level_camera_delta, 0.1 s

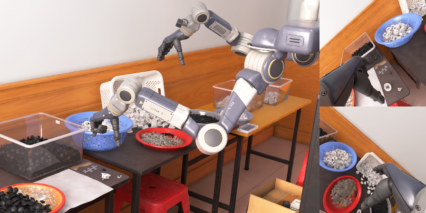R 70 352 1921, 0 100 0, -81 0 59, 96, tips 15 -12 123, 21 106 124, 4 106 125, -13 107 122, -28 104 102. L -150 569 1521, 1 100 6, 79 3 -61, 72, tips 15 12 123, 15 -106 124, 6 -43 74, -10 -40 66, -21 -39 60. Camera 717, 2 28 96, 100 -7 0

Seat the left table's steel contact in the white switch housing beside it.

R500500500500500500500 L498505488494501501499t500500500i500500500m500500501r500500500l500500500
